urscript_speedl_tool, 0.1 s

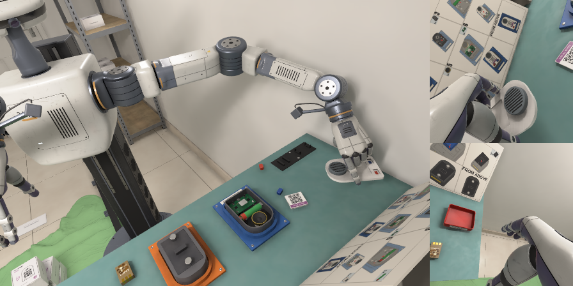R -450 364 349, 0 100 0, 16 0 -99, 96, tips 15 -12 123, 21 106 124, 4 106 125, -13 107 122, -28 104 102. L 278 552 553, 26 97 -1, 4 0 100, 56, tips 15 1 125, 15 -95 127, 7 -44 63, -10 -42 56, -22 -42 51. Base. Camera 631, -10 59 80, 99 17 0

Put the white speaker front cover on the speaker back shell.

speedl(in_tool([0.000, 0.000, 0.000, 0.00, 0.00, 0.00]), a=5) # right
rq_move(0) # right
set_thumb([0.000, 0.000, 0.000]) # right
set_index([0.000, 0.000, 0.000]) # right
set_middle([0.000, 0.000, 0.000]) # right
set_ring([0.000, 0.000, 0.000]) # right
set_little([0.000, 0.000, 0.000]) # right
speedl(in_tool([0.114, -0.013, -0.035, -0.24, -0.02, -0.90]), a=5) # left
rq_move(148) # left
set_thumb([0.000, 0.000, 0.000]) # left
set_index([0.000, 0.000, 0.000]) # left
set_middle([0.000, 0.000, 0.000]) # left
set_ring([0.000, 0.000, 0.000]) # left
set_little([0.000, 0.000, 0.000]) # left
set_base([0.000, 0.000, 0.00])
